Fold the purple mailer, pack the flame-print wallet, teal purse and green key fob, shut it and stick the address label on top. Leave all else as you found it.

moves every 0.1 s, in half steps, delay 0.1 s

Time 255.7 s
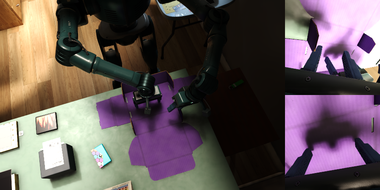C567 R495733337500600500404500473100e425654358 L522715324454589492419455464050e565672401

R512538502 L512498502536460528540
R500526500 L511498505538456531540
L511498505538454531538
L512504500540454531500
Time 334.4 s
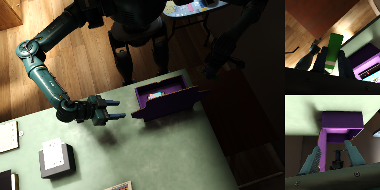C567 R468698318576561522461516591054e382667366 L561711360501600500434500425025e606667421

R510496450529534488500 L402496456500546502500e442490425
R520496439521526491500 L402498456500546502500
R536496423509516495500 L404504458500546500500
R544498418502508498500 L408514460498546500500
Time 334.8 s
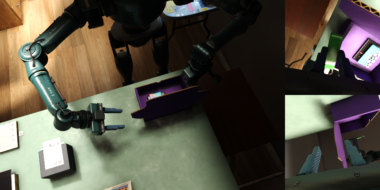C567 R470697306585550514484500599054e384669364 L540710351500600501413500451025e594665405

R531498446 L429544465498536500500
R512500480 L454576472500522500500
R500500498 L481594480500510500500
L496598486
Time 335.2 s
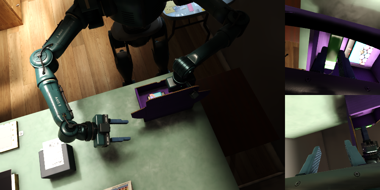C567 R476697297586550513486500599054e396670357 L527721344501600501404501472025e582669395

R502500500 L503584492
L504560497498500500517
L502530500
hold
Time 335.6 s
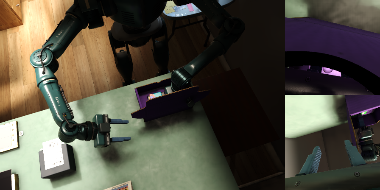C567 R476697297586550512486500599054e396670357 L527737342500600500404500473035e581678394

hold
hold
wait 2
R523500505 L500510500
R542500515500496500503 L500518500
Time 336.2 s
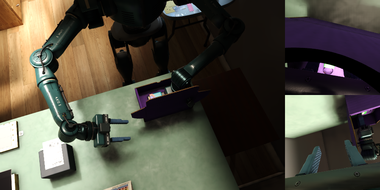C567 R476697297586550512486500599054e396670357 L527737342500600500404500473042e581678394

R542500529500492500500 L500516500
R525502539500488500500
R510502547500486500500
R505502554502486500503
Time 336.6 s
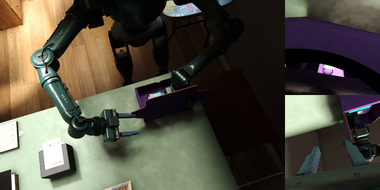C567 R483697304585550518479501598057e397670357 L527738342500600499404500473042e581679394

R511502555502488500500
R523502551500492500500
R538500545
R551498536502498500489
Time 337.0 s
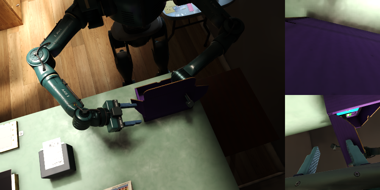C567 R486697315583550524472501596060e392670359 L527738342500600500404500473042e581679394

R558498525
R559500517502500498476
R554502509e527490488
R547502506500500500460e525490491
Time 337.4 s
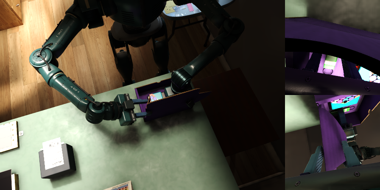C567 R497697320583550525471500596038e395670357 L527738342500600499404500473042e581679394

R541500503500500500464
R534500502
R520500499
hold
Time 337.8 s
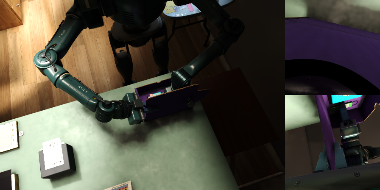C567 R504697321583550525471500596010e401668355 L527738342500600500404500473042e581679394

hold
R504502499 L500470500
R500502498 L500424500
L502392502500500502500
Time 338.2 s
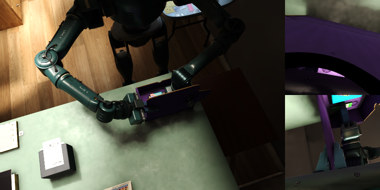C567 R505697321583549525471500596009e401669355 L527734342500600500404500473042e581678394

L509392509499500504512
L535408520496500513500
L561430532495500521500
R500500500 L576450539495496527500e585492578
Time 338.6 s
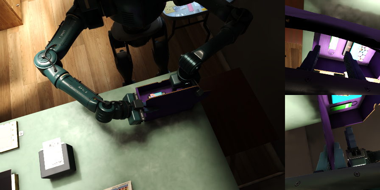C567 R504697320583549525471500596009e401669355 L532713345494600498404493473054e585669397

L571462535498490531500e572502575
L558472525504482530500
L542484511510476527500
L534488502518464530500
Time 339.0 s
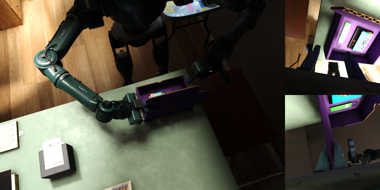C567 R504697321583549525471500596009e401669355 L545705351473596496411473464054e601669412

L534490498525454535500
L533490494527448537500
L531492490527446537500
L527492488527446537500
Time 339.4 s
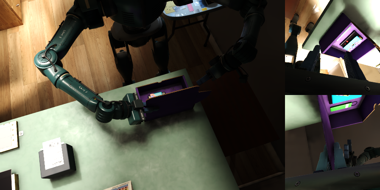C567 R504697320583550525471500596009e401669355 L552703350451587498437463432054e605673418

L524492487529446537500
L524492487529446537500
L523494487529446537500
L524494485529446537500e514512530
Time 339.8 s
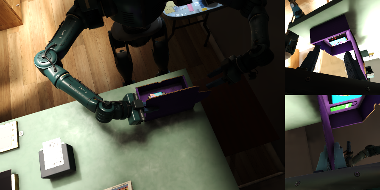C567 R504697320583549525471500596009e401669355 L557701348431572491480469407054e608677424

L524492481527448537500e514506532
L523494477526450533500e512506529
L522496469524456529500
L518494453517464524500
